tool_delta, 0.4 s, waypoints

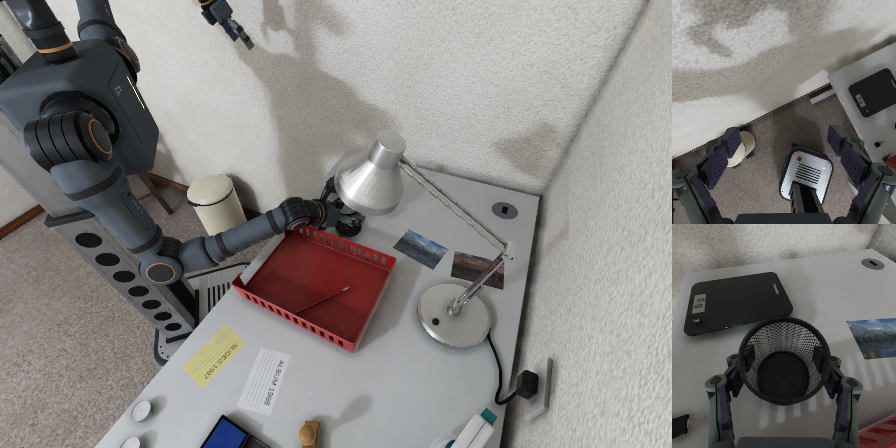R -4 672 676, 59 58 56, 69 0 -72, 77. L -323 333 1136, 35 90 26, 60 0 -80, 106. Camera 734, -5 73 68, 100 7 0

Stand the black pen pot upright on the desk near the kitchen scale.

R495500504500500500494 L500500500500500500500
